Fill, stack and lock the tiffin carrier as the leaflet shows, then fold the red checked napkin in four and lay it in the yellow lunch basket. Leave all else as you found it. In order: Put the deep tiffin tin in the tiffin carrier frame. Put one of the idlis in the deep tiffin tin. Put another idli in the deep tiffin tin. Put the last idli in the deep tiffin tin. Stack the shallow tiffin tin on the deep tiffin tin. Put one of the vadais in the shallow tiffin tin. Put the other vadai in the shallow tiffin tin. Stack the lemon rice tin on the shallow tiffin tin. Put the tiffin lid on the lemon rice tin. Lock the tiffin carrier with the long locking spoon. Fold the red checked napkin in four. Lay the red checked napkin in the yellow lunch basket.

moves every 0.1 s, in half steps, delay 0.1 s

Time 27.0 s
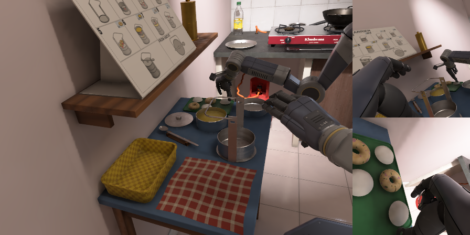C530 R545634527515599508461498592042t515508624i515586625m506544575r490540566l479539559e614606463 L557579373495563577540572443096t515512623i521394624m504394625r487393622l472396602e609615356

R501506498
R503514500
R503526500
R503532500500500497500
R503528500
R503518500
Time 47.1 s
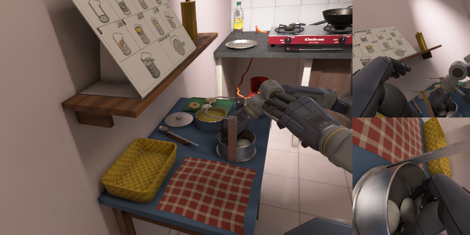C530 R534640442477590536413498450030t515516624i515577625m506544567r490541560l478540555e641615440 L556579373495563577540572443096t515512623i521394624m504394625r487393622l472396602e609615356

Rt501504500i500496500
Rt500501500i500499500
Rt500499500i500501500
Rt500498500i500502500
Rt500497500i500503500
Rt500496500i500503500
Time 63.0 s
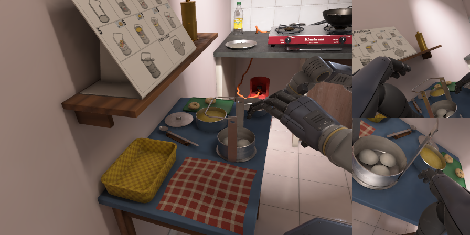C530 R575629452494599490412499548096t515464607i521629607m504630609r487630605l470624584e668608474 L556579373495563577540572443096t515512623i521394624m504394625r487393622l472396602e609616356

R513506601503500500500e545468531
R509508603504500498500e531476522
R503508600504500498500e518484516
R496508600505498497500e504488520
R492508598508498497500e492490525
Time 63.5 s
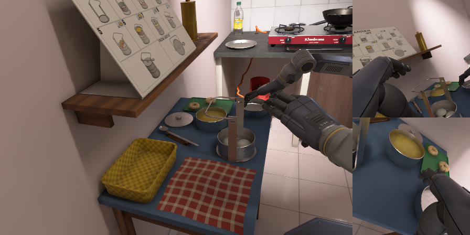C530 R577631480496600493412500547096t515464607i521629607m504630609r487630605l470624584e678602481 L557579373495563577540572443096t515512623i521394624m504394625r487393622l472396602e609616356

R487506592508500497500e482490530
R484504579508500497500
R486504556
R491502532504500498500
R498500514
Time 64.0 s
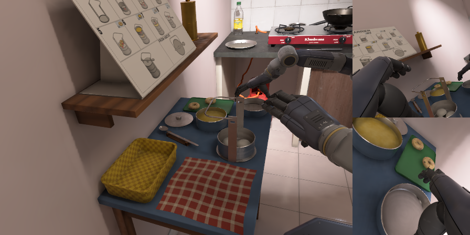C530 R573633503500600499411500546096t515464607i521629607m504630609r487630605l470624584e674599488 L556579373495564577540572443096t515512623i521394624m504394625r487393622l472396602e609615356

hold
hold
hold
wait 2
R500498497
R498498496
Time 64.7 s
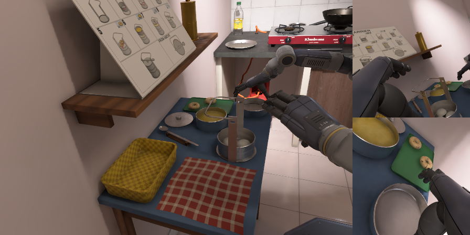C530 R573634505500600500411500546096t515464607i521629607m504630609r487630605l470624584e673599489 L557579373495564577540572443096t515512623i521394624m504394625r487393622l472396602e609615356

hold
hold
hold
R504506498
R504514498
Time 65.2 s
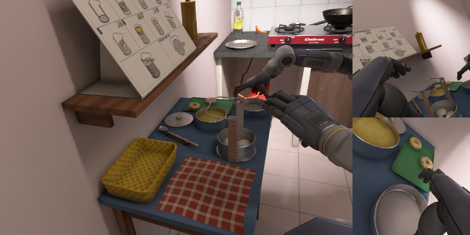C530 R573634505500600500411500546096t515464607i521629607m504630609r487630605l470624584e673599489 L557579373495564577540572443096t515512623i521394624m504394625r487393622l472396602e609615356

R501524498
R501530498
R503528500
R503518500
R501508498
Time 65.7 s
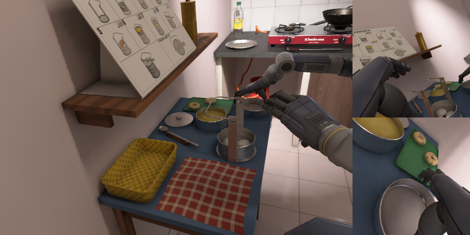C530 R573640505500600500411500546096t515464607i521629607m504630609r487630605l470624584e674600486 L557579373495564577540572443096t515512623i521394624m504394625r487393622l472396602e609615356

hold
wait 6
Rt500506506i500492507m500491507r500492507l502493508
Rt500512510i500488510m500487510r500489510l502490511
Ri500487510m500487510r500488509l502489511
Rt500503503m500494504r500493505l501495504
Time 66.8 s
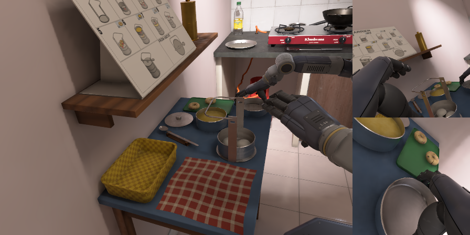C530 R573641505500600500411500546096t515469612i521623613m504622615r487623611l471619591e674600486 L557579373495564577540572443096t515512623i521394624m504394625r487393622l472396602e609615356

R503500500500498500500t500501499i499498500m500501497
R503502500t500502499
Rt500507503i499496501m500498500r500496502l499499501
Rt499508505
Rr500499500
